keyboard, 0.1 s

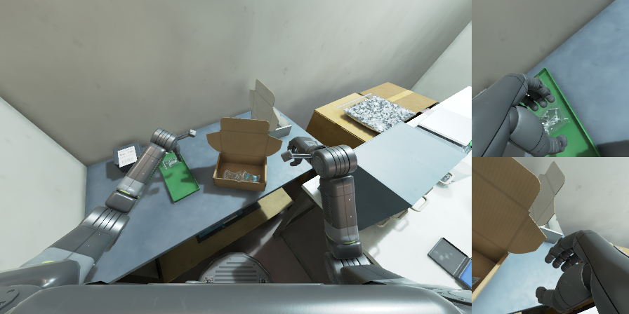R 211 454 382, -6 97 25, 6 -25 97, 38, tips 15 20 124, 21 73 125, 4 74 125, -13 74 122, -27 76 109. L -283 581 504, 1 100 1, 46 0 -89, 54, tips 15 -12 124, 21 -81 125, 4 -81 125, -13 -82 121, -28 -84 109. Base. Head 0 50. Camera 663, 0 77 64, 100 0 0

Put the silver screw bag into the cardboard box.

L> a19 f2 w5 q3
